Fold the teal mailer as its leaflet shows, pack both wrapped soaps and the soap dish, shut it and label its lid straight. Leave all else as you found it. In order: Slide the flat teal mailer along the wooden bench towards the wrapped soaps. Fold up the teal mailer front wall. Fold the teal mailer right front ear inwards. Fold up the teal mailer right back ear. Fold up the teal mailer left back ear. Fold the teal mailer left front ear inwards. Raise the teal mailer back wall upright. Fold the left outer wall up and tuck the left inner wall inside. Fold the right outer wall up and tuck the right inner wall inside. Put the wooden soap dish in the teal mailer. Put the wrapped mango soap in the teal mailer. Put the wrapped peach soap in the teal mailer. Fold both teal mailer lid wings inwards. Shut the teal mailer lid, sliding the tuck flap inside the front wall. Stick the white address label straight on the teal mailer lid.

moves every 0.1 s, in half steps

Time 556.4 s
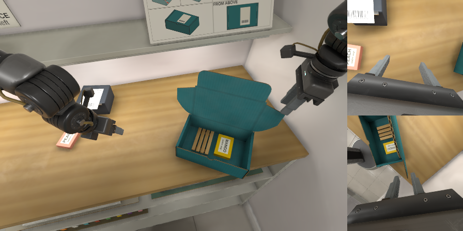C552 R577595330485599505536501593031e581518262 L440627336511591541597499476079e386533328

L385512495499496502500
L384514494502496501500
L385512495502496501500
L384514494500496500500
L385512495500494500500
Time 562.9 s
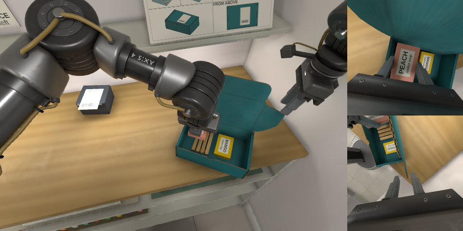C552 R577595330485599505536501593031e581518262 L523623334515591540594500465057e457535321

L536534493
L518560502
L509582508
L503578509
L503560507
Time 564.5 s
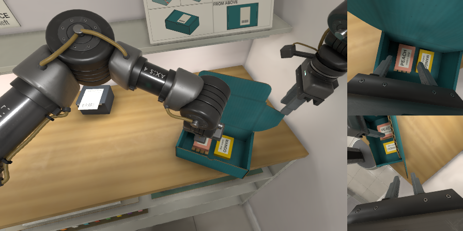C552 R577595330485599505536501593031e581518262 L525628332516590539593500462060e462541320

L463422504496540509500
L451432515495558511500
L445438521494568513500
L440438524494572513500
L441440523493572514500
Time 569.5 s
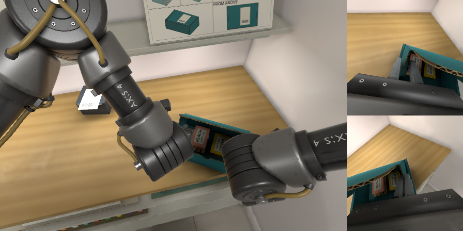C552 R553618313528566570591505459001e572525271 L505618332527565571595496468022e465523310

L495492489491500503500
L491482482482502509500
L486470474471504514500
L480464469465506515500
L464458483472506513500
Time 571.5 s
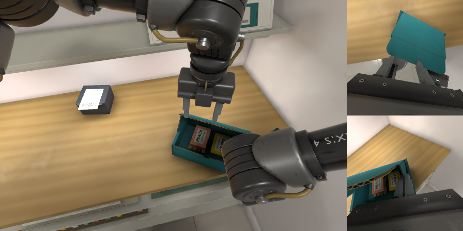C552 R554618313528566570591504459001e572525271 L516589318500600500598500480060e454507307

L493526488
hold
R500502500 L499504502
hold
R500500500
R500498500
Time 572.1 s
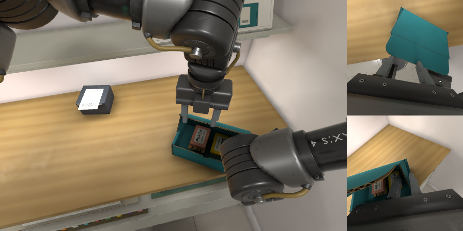C552 R553618313529566570591504458022e572525271 L516591316500600500598500480060e454508308

R498490492491498503500
R493482481481496507500
R491470470469494510500
R495466465463494511500
R532468464469494510500
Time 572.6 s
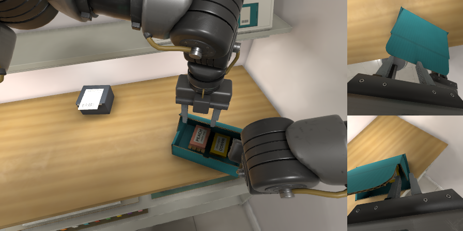C552 R552613308523579557592502461022e582518262 L515591317500600500598500480060e454509308

R570480465477494506500
R584490480482496505500e591508416
R572498501485498504500e563512439
R555506533484498506500e536520471
R541514557481500507500e513524502
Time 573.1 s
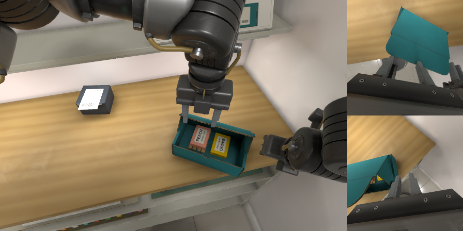C552 R568611305517588544593500464022e600520245 L516591316500600500598500480060e454509308

R536520582478500507500e490526532
R534524593478500507500
R528524594477500509500
R518522587480500508540
R494520573484500506540
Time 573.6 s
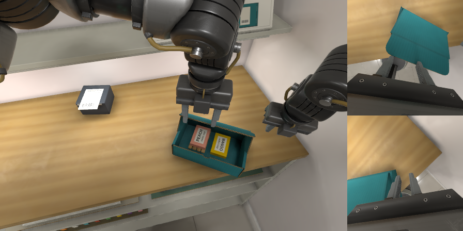C552 R576616327510596526593500464022e594528257 L516591317500600500598500480060e454508308

R470520562489500502540 L497504501
R440520553492500502540 L496512492
R416522549494500501540 L491522482
R401524549494500501540 L485540468
R403524548494500501529 L482556459
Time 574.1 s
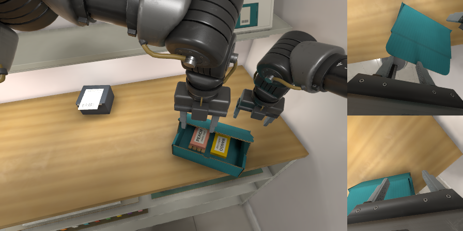C552 R561621341507598518593500464095e575534273 L514595313501600500598500480060e453510310

R413528543495500504500 L481568456
R429534537495500504500 L482570459
R454550525493500503500 L486572464
R474564514491500503500 L490574469
R490572500489500505500 L491574474e517542514
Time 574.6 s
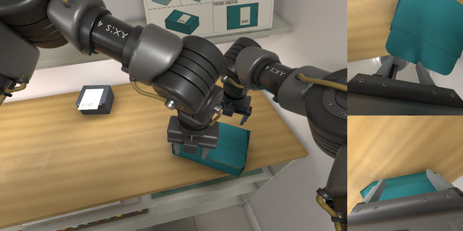C552 R545632349505599512593500464110e557545283 L510612303501600500598500480060e454520316

R494568491489500505500 L493570481e517540511
R496550485488500504500 L495560487
R492530483488500504500 L497550491
R495514487491500503500 L498528496
hold
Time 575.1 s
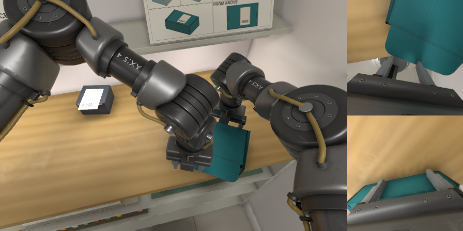C552 R544643346500600502593500463110e552554285 L509626300500600500598500480060e457529318

L501500503
hold
hold
L498536513511520498500
R498502496 L497570522521536495500
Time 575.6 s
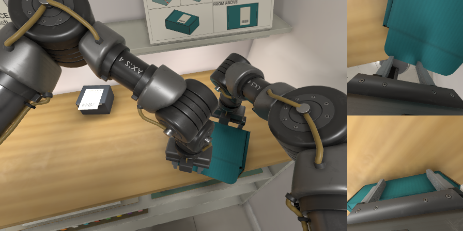C552 R544643346500600501593500463110e552554286 L509631301501600504596500473060e457530318

L499576526514530497500
L504554527499512502500
L505544525488502507500
L504542522486500507500
L501542513483500508500
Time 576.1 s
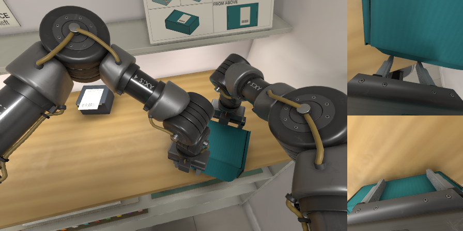C552 R544643346501600502593500463110e552554285 L510643306500600500593500463060e459540321

L501534503483498508500
L501518503487498505500
L503496507489498505500
L504466512e499472494
L506440516
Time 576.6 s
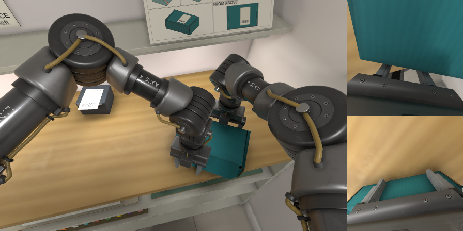C552 R544644346501600501593500463110e552554286 L510643307496599490593500463060e460543321

L505428518
L506432516
L508444520
L510460521
L510478524499498502500
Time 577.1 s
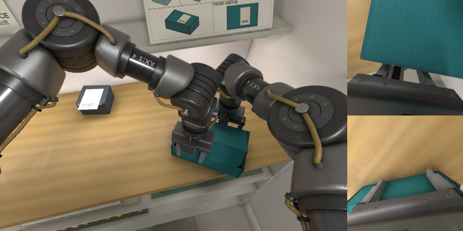C552 R544643346501600501593500463110e552554286 L512630311496599490593500463060e458533320

L511490527497498501500
L508504520496500502500
L504510512496500502500
L502514504
L501516503
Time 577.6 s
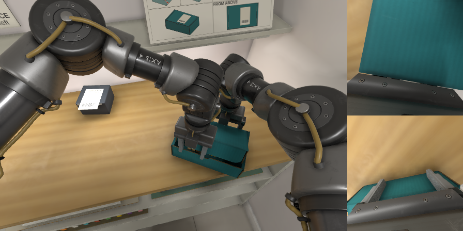C552 R544643346501600501593500463110e552554286 L513631314495599487593500463060e460535319

L501518503500498500500
hold
hold
Re507486497
R500500500e504480498
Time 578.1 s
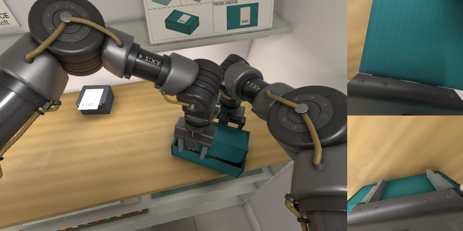C552 R544643346501600502593500463110e552554286 L513631314495599487593500463060e460535319

Re499476497
R497482501503498499481
R493452503507498497500
R489424505509498497500
R488416504511498498500
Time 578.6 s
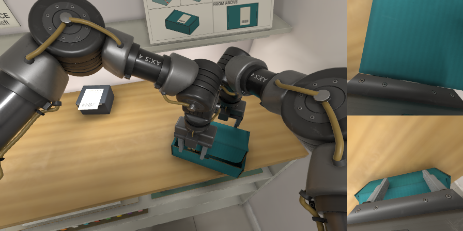C552 R543634346503600506593499463091e553545284 L513631314495599487593500463060e460535319

R493414486
R502418451498498503500
R509434419489500505500
R508462406484500506500e559446460
R504494423487500505500e545472473
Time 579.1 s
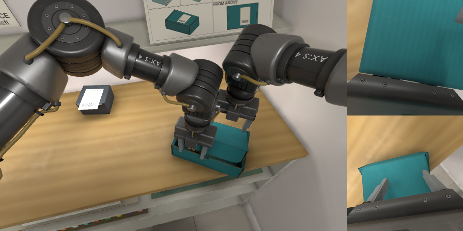C552 R543617330501600502593500464091e565528275 L513631314495599488593500463060e460535319

R500522457
R498538484
R501538498
R502532501 L500510500507498497500
R503524502 L500500500520498492500
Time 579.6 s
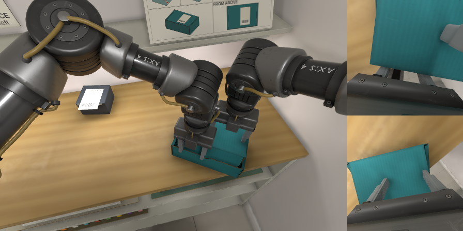C552 R542624326500600501593500464091e569530274 L513631314496600491593500463060e459535319

R503520502e503520507 L497488491527498489500
R502520504 L489478471523498491500
R502524501 L482470452520500492500
R500524500 L477472441523500491500e501458481
R500526500 L459478460520498489465e484460492
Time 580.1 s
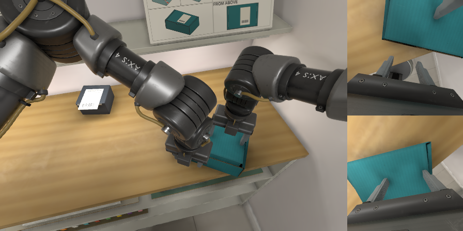C552 R542629326500600500593500464091e570534276 L509626304505599512593500464060e457527317

R502526501 L432480504512494489500
R501522503 L406482543503490488500
R499514504 L394484556500488486500
R497494508504500498460 L397486556501488484500
R495470511511500495460 L402486555502486482500e351498532
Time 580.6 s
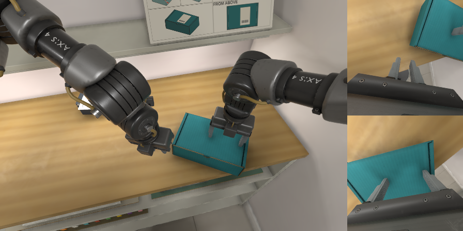C552 R542630327501600502593500464091e570535276 L486621315516597517595489472025e432522326

R492436519520500492460 L404486556502480475500e336510521
R489406524529500489460 L403488557504474466500e318528512
R484402523529500489465 L402492559504470462500
R488422518523500491500 L401494561505470460500
R494454513513500495500 L404494563505468460500
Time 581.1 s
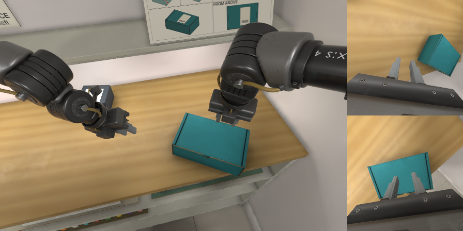C552 R539610332509597523593500464035e569522271 L461619329540588527592461493025e385531327

L406494564506468458500
L407494558505468457500
L406494550506466456500
L407496538506466456500
L409498530506466456500
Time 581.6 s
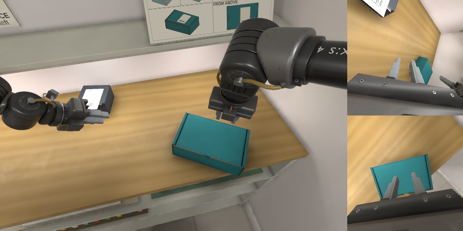C552 R539609332509597524593500464035e569520270 L438618342559567544570430514025e340555303

R501500498 L412498527506466456500
L413498525506464456500
L411498524507464454500
L411496524507466454500
L410496526507466454500
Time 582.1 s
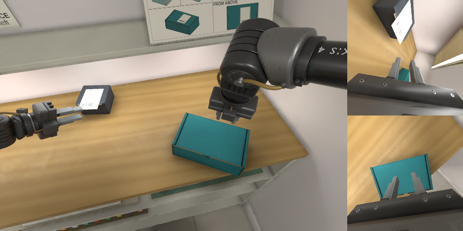C552 R539609332509597524593500464035e569520270 L416617348563541566531409526025e322566273

L412496527507466454500
L422498522505470460500e493494478
L440498517504476469500e498488499
L464498510503484481500
L484498506502492489500
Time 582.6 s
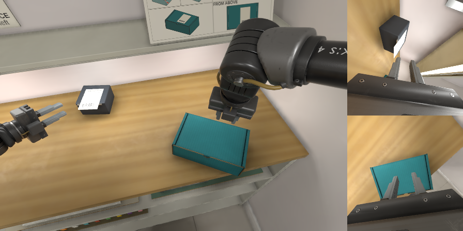C552 R539609332509597524593500464035e569520270 L400617353557522580501403526025e320565267

hold
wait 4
L503500499
hold
L502500501
hold
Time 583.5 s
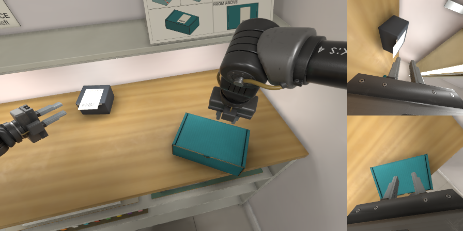C552 R539609332509597524593500464035e569520270 L401617353557521580500403526025e321565267

hold
hold
L505520506
L509540516
L515558525
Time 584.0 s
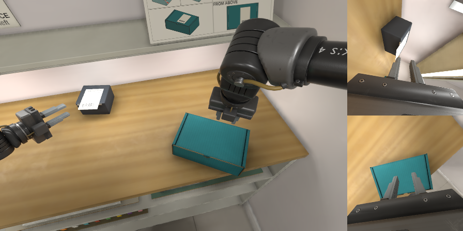C552 R539609332509597524593500464035e569520270 L402622355557521580500403526025e322566272

L517560528500502500500
L522548532e533522566
L524526536e527522545
L524510536
L522504532
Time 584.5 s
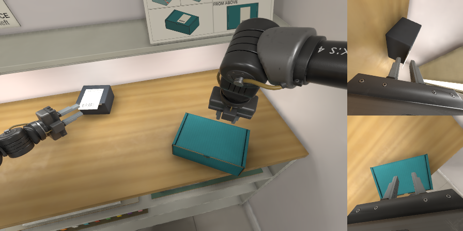C552 R539609332509597524593500464035e569520270 L407630363558521579500403526025e329571287

L514500522
hold
hold
L501498498500500500475
hold
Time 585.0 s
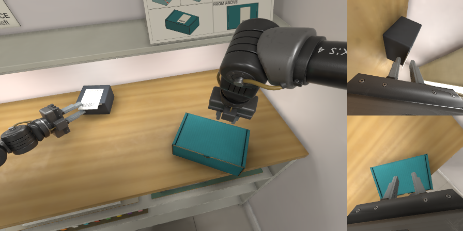C552 R539609332509597524593500464035e569521270 L409630365557521579500403526024e330572289

hold
L500500500
hold
hold
L499506497
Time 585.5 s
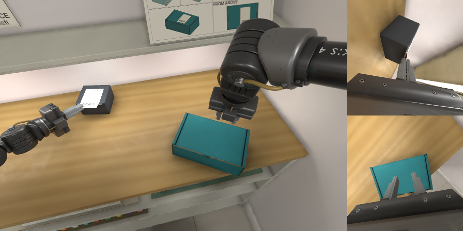C552 R539609332509597524593500464035e569521270 L409629366558519579499403524000e330572289

L496484492
L492458487
L488434475
L492428468
L513444470500502500500
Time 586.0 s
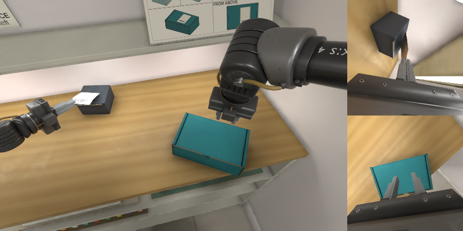C552 R539609332509597524593500464035e569521270 L407617361557521579500403526000e325566280

L541466479500506500500
L574482483500508500500
L599486478500510500500
L616486472500510500500
L617486470500510500500
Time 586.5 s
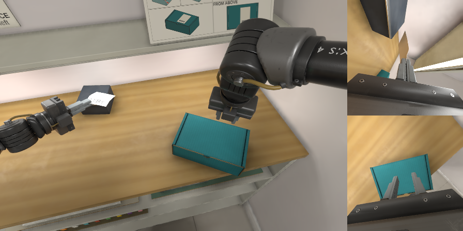C552 R539609332509597524593500464035e569521270 L429612355563521575502403526000e329568287

L615490469500512500500
L612494470500512500500e564528584
L615496466500512500500e574532587
L615498466500510500500
L614500464500510500500
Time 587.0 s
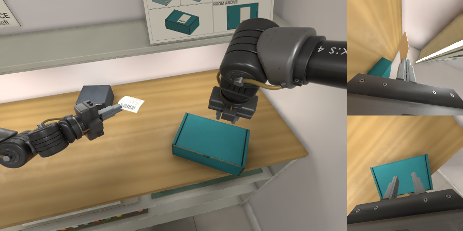C552 R539609332509597524593500464035e569520270 L457611347570521568504403526000e345577308

L614500464500512500500
L611498464500512500500
L611498464500510500500e609548557
L610504463500508500500e616556547
L612506460500508500500e618560536
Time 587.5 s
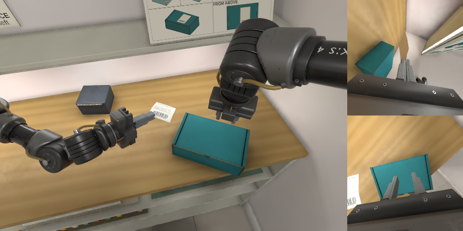C552 R539609332509597524593500464035e569520270 L485611338575521562507403525000e371590323

L611510457500508500500e620564523
L610510456501508498500e621562514
L610512456501508498500
L607512456500508500500
L606512458500508500500e610532495
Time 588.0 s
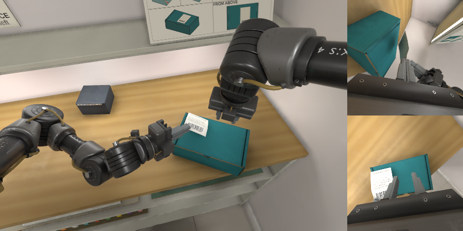C552 R539609332509597524593500464035e569521270 L513614327580521557508403525000e401604326

L600516459500506500500e604524493
L578522466500506500500
L551530474
L525532485
L510530490
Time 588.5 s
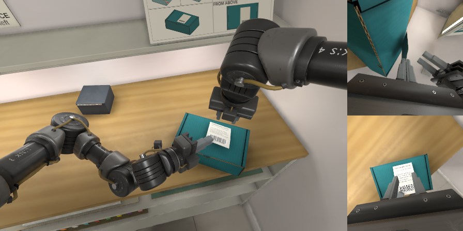C552 R540609332509597524593500464035e569521270 L528621320581521554509403524000e419611322

L501518496
hold
hold
R500500500
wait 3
L499500502
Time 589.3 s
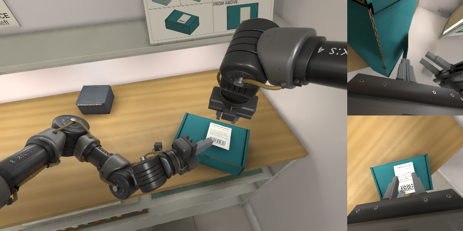C552 R539609332509597524593500464035e569521270 L528622320582521554509403524000e419613321

hold
hold
hold
R500522507 L502506497
R503546514 L503512495
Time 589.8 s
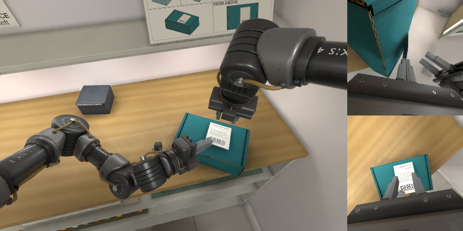C552 R539610332509597524593500464035e569521271 L528622320582521554509403524000e419613321

R504572522500498500500 L502520494
R505580528 L501522496
R505572525e489548524 L499522494
R502554518 L499518497
R502536508
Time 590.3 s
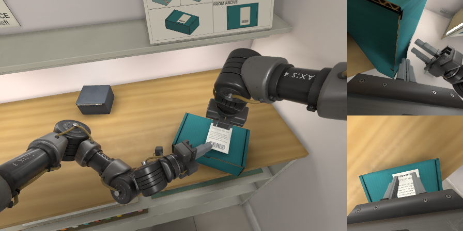C552 R540628338509597524594500465035e566533277 L528628319581521554509403524000e419616319

R500528500 L499502497500500500513
R501516498 L499496497
L498494499
L500492500
L498492499e503490507
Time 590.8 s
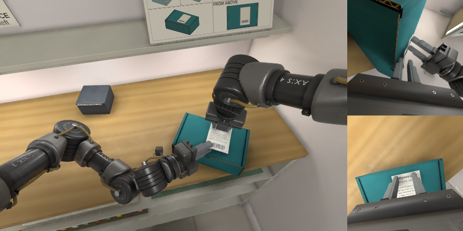C552 R540630338509597524594500465035e567535277 L528627319582521554509403524013e419616319

Le501490506
L498496499
L492500494
L483498486
L474496478
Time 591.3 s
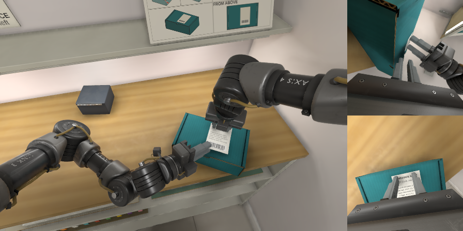C552 R540630338509597524593500465035e567535278 L526626317582521554509403524013e419616319

L466494475
L453486487
L439476505
L431470516e435482514
L431472516e434476516
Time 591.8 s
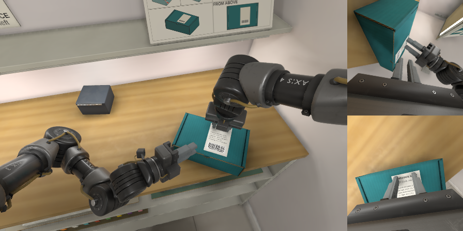C552 R540630338509597524593500465035e567535278 L513621315582521554509403524013e409619317

L445478513
R501508498 L462484510
R499498494 L481490507
R495488482 L495496504500500500537
R487488462
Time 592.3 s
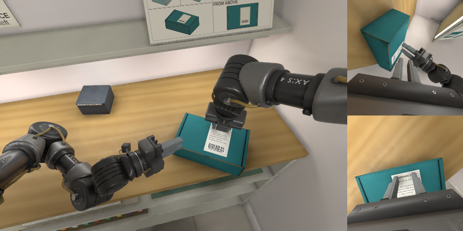C552 R540630337509597524594500465035e567534277 L504618317582521554509403525013e400616318

R482492449
R483510457
R491522477
R497520493
hold
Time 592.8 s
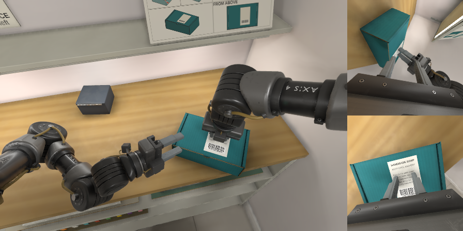C552 R537630329509596525593500464035e570534276 L505618317582521554509403524050e400616318

hold
R499506497
R498498492
R493488481
R486486464
R480494450e503482492
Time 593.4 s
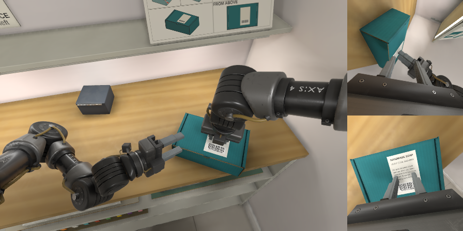C552 R535629324509597524593500464035e570532275 L505618317582521554509403525050e400616318

R483512457
R491522477
R497518493
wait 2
R501504498500500500540
R502482501500500500540
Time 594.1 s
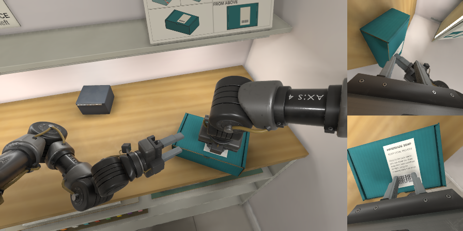C552 R533631320509596525593500464035e571532275 L505618317582521554509403524050e400616318

R505452503500500500540
R508418513500500500540
R512404518
R513416521
R512440518
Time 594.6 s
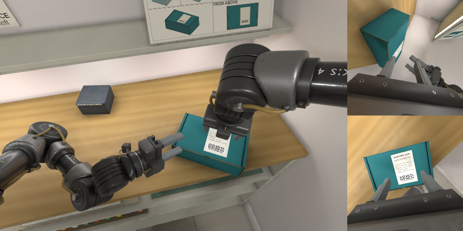C552 R536613323509596525593500465080e571521269 L505618317582521554509403524050e400616318

R506470509
hold
hold
R500500500
hold
L499490502500500500520
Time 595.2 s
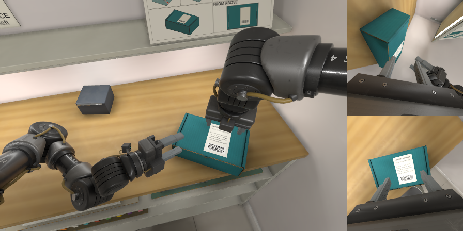C552 R536609324509596525593500465080e571519268 L505618317582521554509403524050e400616318

L496472507
L492452512
L488434514e489470519
L488434514
L489448512
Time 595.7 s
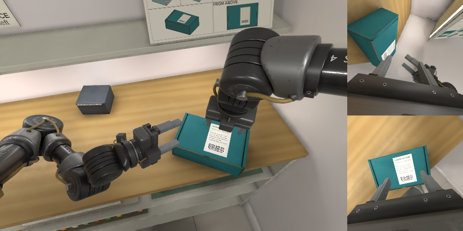C552 R536609324509597525593500465080e571519268 L503606320582521554509403525070e399610322

L494466508
hold
hold
hold
L500500500
